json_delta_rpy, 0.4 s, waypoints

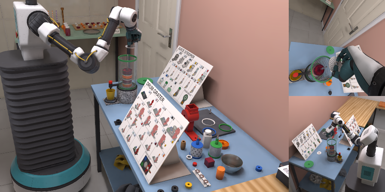R 480 -326 337, 0 0 -100, 65 76 0, 6, tips 18 30 107, 19 58 108, 6 45 63, -10 42 56, -22 41 51. Base. Camera -177 -1769 822, 42 79 -45, 89 -45 4

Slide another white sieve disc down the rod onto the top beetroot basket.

{"arm": {"position": {"x": -14.8, "y": 1.3, "z": -26.0}, "rotation": {"roll": 0.1, "pitch": 0.0, "yaw": 0.0}, "grip": 0.00, "thumb": {"thumb_x": 0.0, "thumb_y": 2.0, "thumb_z": -1.7}, "index": {"index_x": 0.0, "index_y": -5.5, "index_z": -1.7}, "middle": {"middle_x": 0.0, "middle_y": 0.0, "middle_z": -0.1}, "ring": {"ring_x": -0.1, "ring_y": 0.2, "ring_z": -0.3}, "little": {"little_x": 0.6, "little_y": -0.7, "little_z": 0.1}}, "base": {"forward": 0.8, "left": 0.5, "turn_left": 0.0}}
